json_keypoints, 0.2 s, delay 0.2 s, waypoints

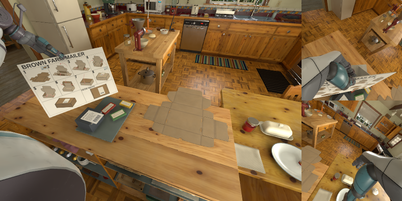R 688 -366 476, 0 0 -100, 100 0 0, 119, tips 21 -14 152, 30 130 154, 6 130 155. L 511 772 385, 32 -73 -61, -38 -69 62, 0, tips 20 -47 153, 32 -63 155, 6 -68 154. Base. Head 26 43. Camera 116 37 685, 66 32 -68, 44 -90 0
{"right": {"points": [687.2, -366.0, 595.7, 618.1, -366.1, 475.4, 757.1, -366.0, 476.0], "thumb": [21.3, -13.6, 151.9], "index": [30.0, 129.6, 153.6], "middle": [5.7, 130.2, 154.5]}, "left": {"points": [472.4, 859.1, 458.0, 507.1, 765.2, 391.1, 514.6, 779.0, 378.7], "thumb": [20.3, -46.9, 153.1], "index": [31.7, -62.6, 154.6], "middle": [6.2, -67.6, 154.2]}, "base": [0.0, 0.0, 0.000], "head": [0.451, 0.750]}

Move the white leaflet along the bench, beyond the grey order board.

{"right": {"points": [686.4, -366.4, 594.7, 617.0, -366.4, 474.6, 756.0, -366.4, 474.7]}, "left": {"points": [455.2, 949.6, 458.4, 505.2, 863.1, 391.1, 510.2, 878.0, 378.7], "thumb": [28.3, -76.9, 141.0], "index": [28.9, -46.1, 147.3], "middle": [6.0, -59.2, 149.9]}, "base": [0.2, 0.3, 0.000]}
